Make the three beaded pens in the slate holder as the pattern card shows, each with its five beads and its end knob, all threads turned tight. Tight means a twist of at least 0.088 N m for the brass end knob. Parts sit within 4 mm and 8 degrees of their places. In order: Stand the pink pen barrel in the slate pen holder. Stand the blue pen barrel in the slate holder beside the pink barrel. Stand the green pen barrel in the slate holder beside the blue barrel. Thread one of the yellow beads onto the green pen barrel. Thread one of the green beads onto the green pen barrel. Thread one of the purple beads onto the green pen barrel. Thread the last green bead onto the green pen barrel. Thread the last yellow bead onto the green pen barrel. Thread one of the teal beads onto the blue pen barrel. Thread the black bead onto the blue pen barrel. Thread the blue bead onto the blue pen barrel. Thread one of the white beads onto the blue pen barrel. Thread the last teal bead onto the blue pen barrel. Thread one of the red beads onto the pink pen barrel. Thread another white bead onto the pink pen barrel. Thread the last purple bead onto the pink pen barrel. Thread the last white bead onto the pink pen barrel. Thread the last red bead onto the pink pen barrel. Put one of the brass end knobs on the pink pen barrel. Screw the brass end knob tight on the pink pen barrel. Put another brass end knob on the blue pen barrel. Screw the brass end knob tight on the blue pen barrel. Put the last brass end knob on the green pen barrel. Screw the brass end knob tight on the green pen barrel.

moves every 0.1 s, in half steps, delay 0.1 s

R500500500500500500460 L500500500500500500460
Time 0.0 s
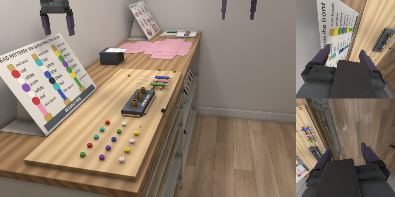C525 R580546522500600500597500474094e623511445 L407554521500600500597500474094e482506471

R513504496500500500460 L516498500500500500460
R532510488500500500460 L542494501500500500460
R549514480 L570492503500500500460
R557516477500500500460 L590490505500500500460
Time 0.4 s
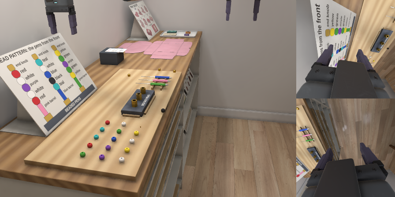C525 R587547520500600500597500474074e627512441 L416553522500600500597500474063e488509468

R562518476500500500460 L600492507500500500464
R564520476500500500467 L604496505500502498500
R564520476 L602502505500504498500
R564518476 L602506505498508500500
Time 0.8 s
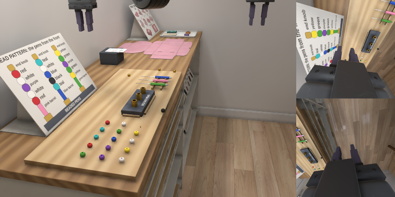C525 R601552514500600500597500474026e633515431 L439552523500600500596500473027e500514458

R564518476 L602510505498510500500
R562518476 L602514505500510498500
R562518476 L602514507500510498500
R564520476 L600514507500508498500
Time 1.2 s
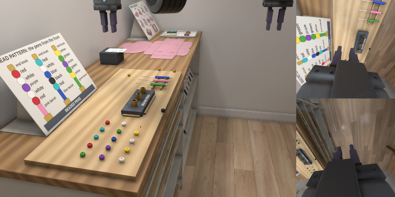C525 R615556508500600500597500474026e636516422 L462554524500600500594500465027e509516449

R561520478 L600514505500508500500e519500458
R562518476 L600514505500510500500e511498461
R564518476 L600514505500510498500e508496467
R564518476 L602514507500510498500
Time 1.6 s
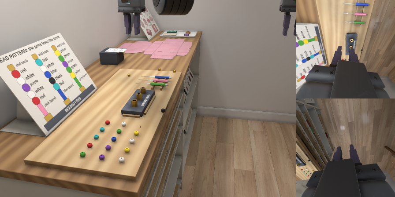C525 R629560503499600500597501474026e637516413 L484557525500600500591500459027e511515440

R562518476 L602514507500510498500
R557518477 L600514505500508500500
R546514484 L592512506500508500500
R530510488 L580510504500508498500
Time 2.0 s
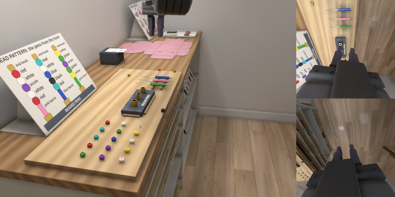C525 R641564498499600500597501474026e635515408 L507560525499600500588500453027e509514436

R515504494 L560508506500506498500
L538506503
R500500500 L518502502
L506500501
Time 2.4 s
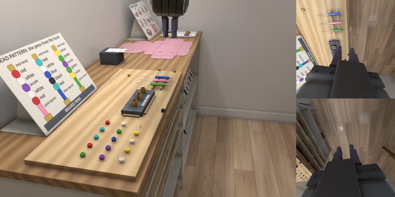C525 R643564497500600500597500474026e635515407 L516562526500600500587500450027e509514437

L500500500500502500500
L500500500
hold
B500500502
B502499507
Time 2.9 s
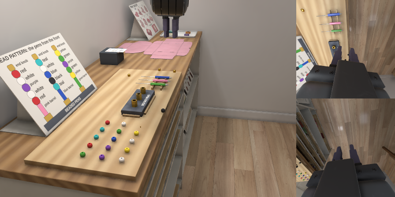C525 R643564497500600500597500474026e635515407 L516562526500600500586500450027e509514437

B503499513
B505499519
B506498526
B508497533
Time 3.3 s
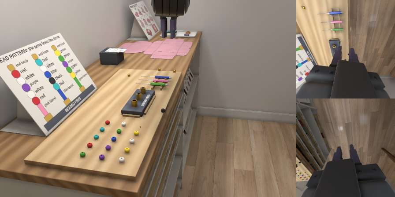C525 R640564502500600500598500479026e637515413 L512562525500600500589500454027e509514435

B509497539
B510497544
B512497549
B513496554
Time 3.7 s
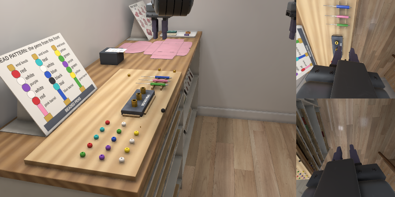C525 R632564514500600500600500491026e640515426 L503562520500600500594500465027e511514430

B514496559
R500500500 B515496564
B516496568
B517495571
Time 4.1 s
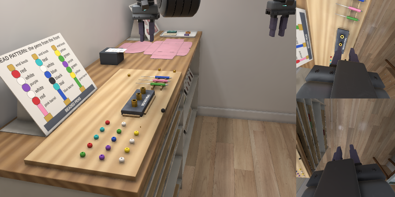C525 R618564530500600500599500510026e642515445 L489562511500600500599500484027e514514425

B518495574
B519495577
B519495579
B519495580
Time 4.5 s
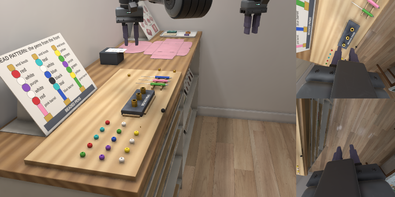C525 R596564545500600500594500533026e639515469 L475562497500600500600500507027e520514419

B519495581
B520495582
B520495583
B520495582
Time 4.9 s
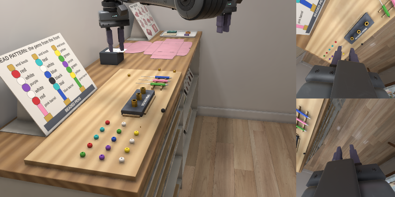C525 R568564555500600500583500556026e629515493 L464562478500600500595500532027e527514414

B519495581
B519495579
B518495576
B518495574
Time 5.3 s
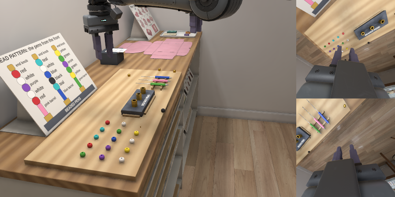C525 R540564558500600500566500575026e615515513 L458562457500600500583500555027e535514411

B517496572
B516496569
B515496564
B514496559
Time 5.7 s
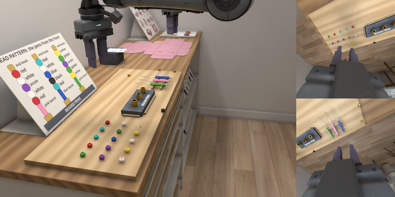C525 R515564555500600500548500588026e598515527 L457562438500600500569500572027e543514410

B513496555
B512496550
B511497544
B509497539
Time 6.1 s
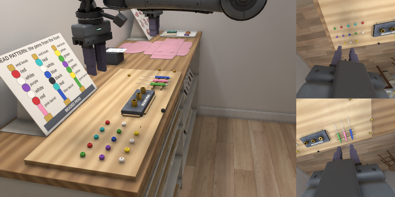C525 R497564549500600500533500594026e585515535 L459562424500600500556500583027e548514411

B508497533
B506498527
B505499521
B504499514
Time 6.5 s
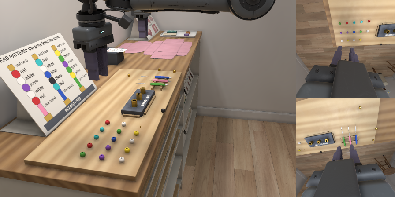C525 R487564544500600500523500597026e577515538 L461562416500600500548500588027e551514411

B502499507
hold
hold
hold
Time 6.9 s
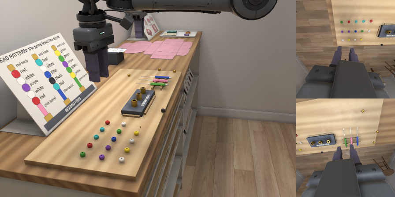C525 R485564543500600500522500598026e575515538 L462562415500600500546500589027e551514411

hold
R500504500 L500504500
R500516500e500516500 L500516500e500516500
R500532500e500534500 L500532500e500534500
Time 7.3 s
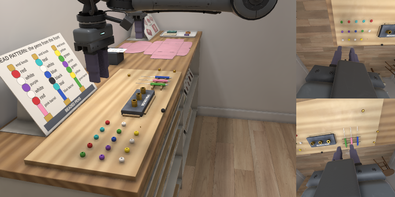C525 R485566543500600500522500598026e575516538 L462563415500600500547500589027e551516411

R502542500e500542500 L500540500e500542500
R500538500e500540500 L500538500e500540500
R500528500e500532502 L500528500e500532498
R500512500e500516502 L500514500e500516498
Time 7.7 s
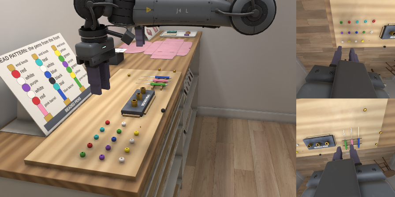C525 R485574543500600500522500598026e575525538 L462572415500600500546500589027e551524411

hold
hold
R500502500
hold
hold
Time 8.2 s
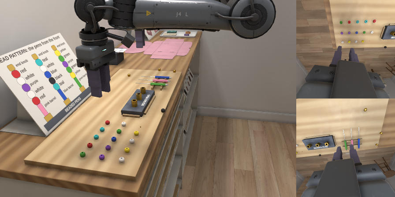C525 R485574543500600500522500598026e575525538 L462572415500600500546500589027e551525411

Re500500488
Re499500478
Re497500475
Re495500475
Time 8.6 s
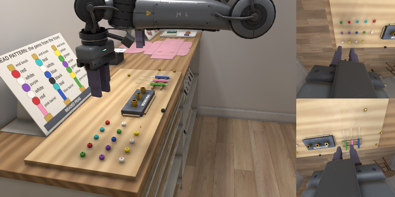C525 R485574543500600500522500598026e575525535 L462572415500600500546500589027e551525411

Re493500475
Re491500477
Re489500478
R506516503497500492500 L503520504
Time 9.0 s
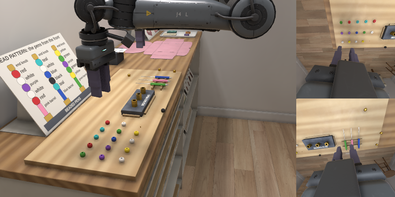C525 R485574543500600500522500598026e574525529 L462572415500600500546500589027e551525411

R515538506495502479500 L505544509500502500500
R523552509494502471500 L509564511500506500500
R525558509494502469500 L508574513500506500500
R527560510492502467500 L509562511
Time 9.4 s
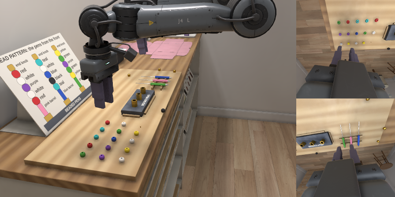C525 R490585544520598495523501597026e567526529 L463585417501600500549500587027e553525414

R527562510492502465500e445500507 L505540507500502502500
R525560509492502465500e438498510 L502520502
R525560509492502467500e439496522
R525558511492502467500
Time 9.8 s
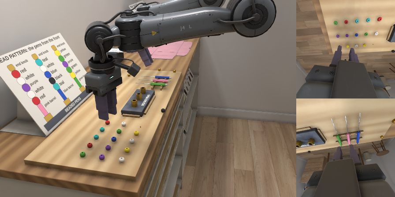C525 R496599546545589488525501597026e554525532 L464591418500600500550500587027e554525416

R525554509492502467500
R517542506495502475500
R512526504498502486500
R508514503499500494500
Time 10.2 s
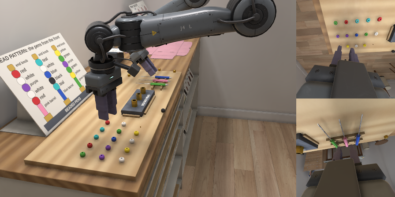C525 R500608548561577484526500596026e542523539 L464591418500600500550500587027e554524416

R504506502498500498500
hold
hold
hold
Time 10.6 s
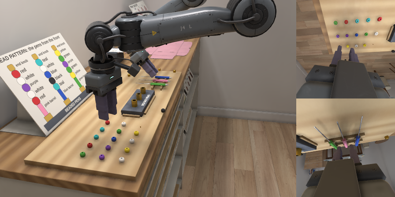C525 R500609548562577483526500596026e542523540 L464591418500600500550500587027e554525416

R508510497
R515520494
R521524495
R521524495
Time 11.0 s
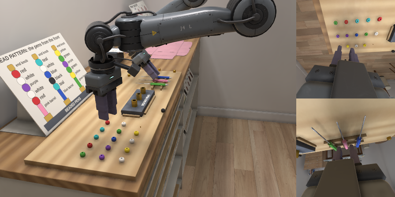C525 R503613547562577483526500596026e543523540 L464591418500600500550500587027e554525416

R517520496
R510514497
R506506499
hold
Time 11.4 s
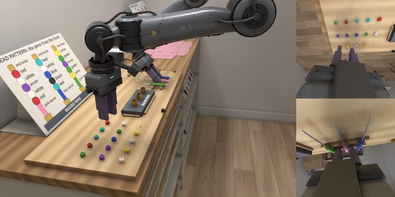C525 R506616546562577483526500596026e544523541 L464591418500600500550500587027e554525416

hold
R498500500500500500495
hold
R500500500500500500495
hold
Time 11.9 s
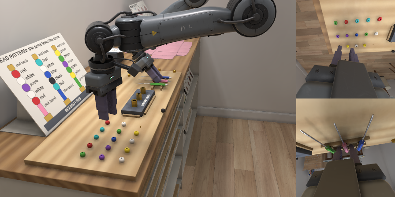C525 R506616546562577483526500596026e544523541 L464591418500600500550500587027e554525416

R500500500500500500495
hold
hold
hold
hold
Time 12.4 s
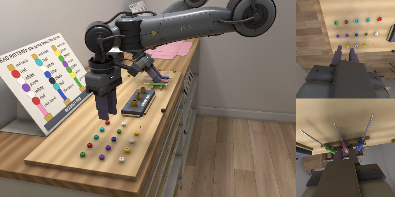C525 R506616546562577483526500596016e544523541 L464591418500600500550500587027e554525416

R500500500500500500495
hold
R500500500500500500496
hold
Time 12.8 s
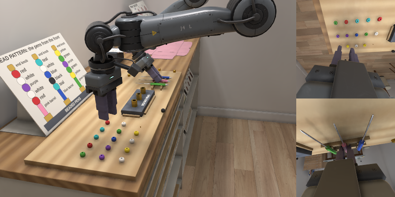C525 R506616546562577483526500596012e544523541 L464591418500600500550500587027e554525416

R500500500500500500496
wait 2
R499478494500498502500
R496460487501498506500
R491466473500494518500 L502500500
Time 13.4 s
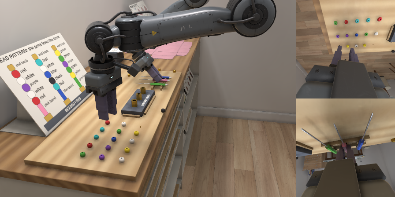C525 R505613546561578484526501597011e548524537 L464591418500600500550500587027e554525416

R485476460500492530500
R482482451500492534500
R480484451500490534500
R478482451499490536500
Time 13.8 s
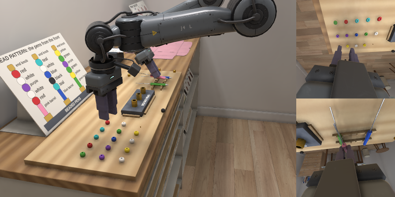C525 R502607537543590487519505598011e561526530 L464591418500600500550500587027e554524416

R480482451499492536500
R480484451498492534500
R480482451498490534500
R478480451499490536500
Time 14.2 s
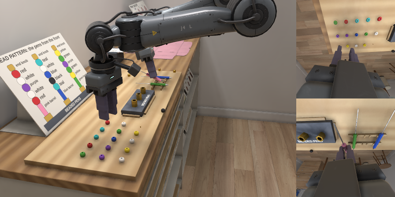C525 R497603526518598489510509599011e574525530 L464591418500600500550500587027e554524416

R478480451499492536500
R478480451499492536500
R478480451499490536500
R478480449497490536500
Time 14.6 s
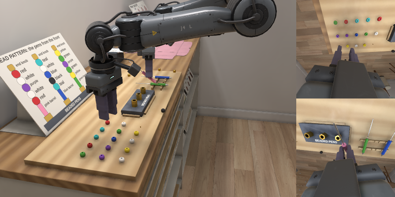C525 R492599514491599490500510600011e581524545 L464591418500600500550500587027e554524416

R478480449497492536500
R478484449499492536500
R480488453499490536500
R480490453499490536500
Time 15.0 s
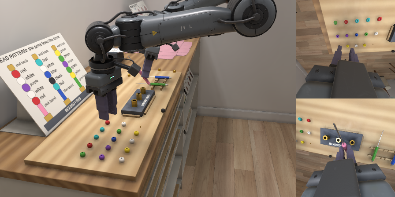C525 R487595502465593488490509599011e577521562 L464591418500600500550500587027e554524416

R480494451499492536500
R478498449499492536500
R478502449501490536500
R480506451501492536500
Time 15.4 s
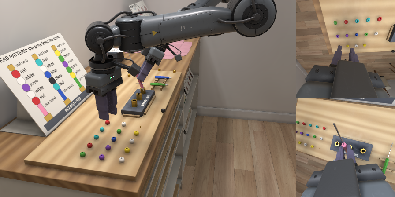C525 R483594491442580484481506598011e572522561 L464591418500600500550500587027e554524416

R484506454500492532500
R488504464499494524500
R492504481500496516500
R497502492
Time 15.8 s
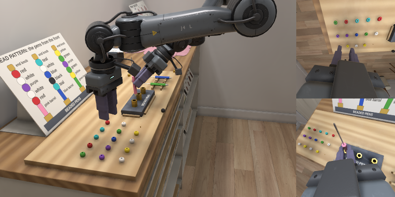C525 R480595482427566481475501597011e570524555 L464591418500600500550500587027e554524416

R499502496500500502500
hold
hold
hold
